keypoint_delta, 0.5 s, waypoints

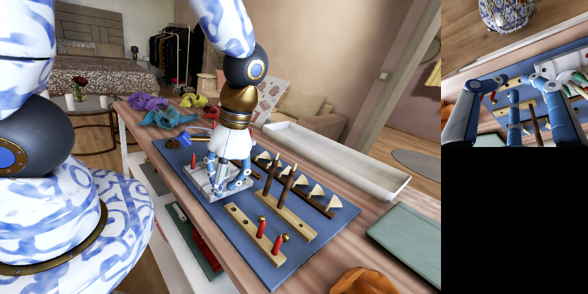R 42 282 353, -1 100 1, 27 -1 96, 25, tips 0 -21 147, 18 10 147, -18 10 146. Base. Camera 408, 7 47 88, 99 -14 0

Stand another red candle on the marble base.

R599525459501499492503500501i500500500m499500500 B500500500
